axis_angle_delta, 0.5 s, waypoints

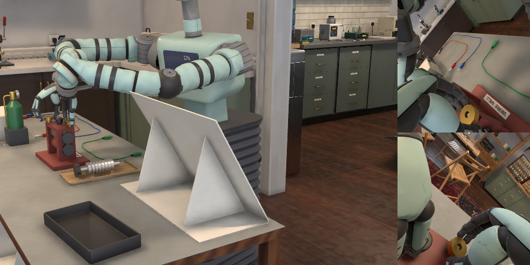R 577 -134 139, 0 1 -100, 92 -39 0, 31, tips 13 17 104, 18 61 106, 4 61 105. L 558 -27 140, 0 0 -100, 34 94 0, 31, tips 12 -18 105, 18 -61 105, 4 -61 105. Base. Camera 1356 1342 496, -68 -68 -25, -71 71 0

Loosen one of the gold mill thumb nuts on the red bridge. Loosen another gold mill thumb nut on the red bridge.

right position: -0.1 0.0 0.0; rotation: -0.25 0.04 0.97 1.2; gripper: 2.0; thumb: 0.0 0.5 0.0; index: 0.0 -0.6 0.0; middle: 0.0 -0.5 0.0
left position: 0.0 0.0 0.0; rotation: 0.20 -0.04 0.98 1.1; gripper: 2.0; thumb: 0.1 -0.6 0.0; index: 0.0 0.5 0.0; middle: 0.0 0.4 0.0
base: 0.0 0.0 0.0
